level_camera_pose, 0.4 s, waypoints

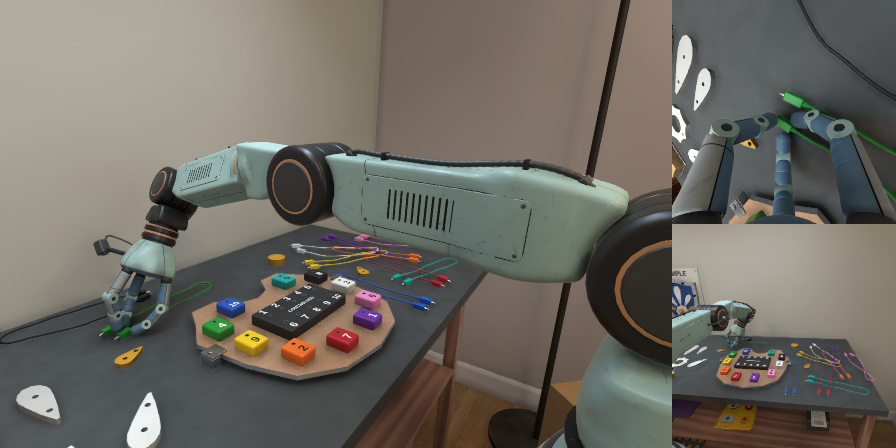R -356 363 608, -24 86 -45, 39 51 76, 19, tips 0 -17 146, 16 9 146, -16 8 146. Base. Camera 1143, 1 27 96, 100 -3 0
R411591402476586455539551576019t500500500i500500500m500500500 B500500500

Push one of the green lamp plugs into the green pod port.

R412585404476586455539551576021t500499501m500501501
